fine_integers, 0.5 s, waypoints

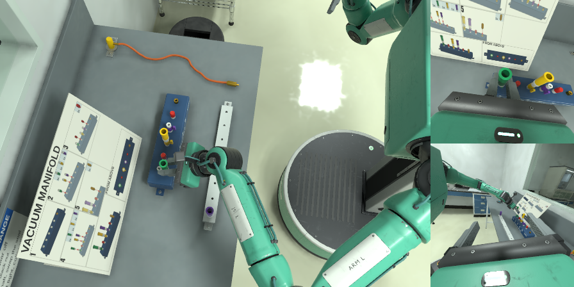R 371 -245 334, 28 96 -8, 91 -24 33, 110. L 700 229 135, 79 1 -61, 1 -100 -1, 18. Base. Camera 505 548 1217, 6 -36 -93, -99 -16 0
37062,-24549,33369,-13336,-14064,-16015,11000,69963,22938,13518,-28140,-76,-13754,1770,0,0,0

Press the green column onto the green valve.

37053,-24554,33364,-13330,-14078,-16018,11000,72147,22111,13267,-28120,-71,-13799,0,-8,0,-2
